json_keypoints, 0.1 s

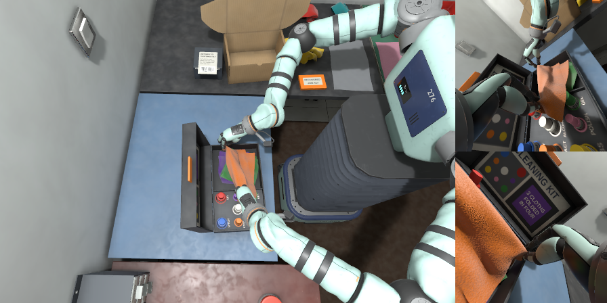R 594 17 66, 32 6 -95, 93 19 32, 0, tips 11 34 105, 19 41 105, 5 37 105. L 540 216 117, 8 -15 -98, -47 87 -17, 0, tips 11 -32 104, 18 -40 105, 4 -34 103. Base. Camera 601 379 870, -2 -39 -92, -100 1 2
{"right": {"points": [556.3, 9.8, 179.1, 585.1, 15.1, 62.3, 603.7, 19.0, 68.8], "thumb": [11.3, 34.2, 104.7], "index": [19.4, 41.5, 105.3], "middle": [4.6, 37.3, 105.1]}, "left": {"points": [530.5, 234.1, 235.1, 535.4, 224.4, 115.2, 544.7, 207.1, 118.7], "thumb": [11.4, -31.5, 104.3], "index": [18.1, -40.5, 105.0], "middle": [4.0, -33.6, 102.8]}, "base": [0.0, 0.0, 0.000]}

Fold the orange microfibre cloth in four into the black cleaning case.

{"right": {"points": [560.6, 15.7, 177.0, 590.8, 21.7, 60.6, 609.2, 25.5, 67.3], "thumb": [15.3, 58.0, 93.8], "index": [15.7, 25.9, 97.5], "middle": [4.4, 31.1, 101.3]}, "left": {"points": [533.4, 239.5, 235.4, 538.0, 229.8, 115.4, 547.4, 212.0, 118.9], "thumb": [15.3, -55.6, 93.2], "index": [15.5, -24.3, 96.8], "middle": [4.2, -30.0, 101.1]}, "base": [-0.1, 0.0, 0.000]}
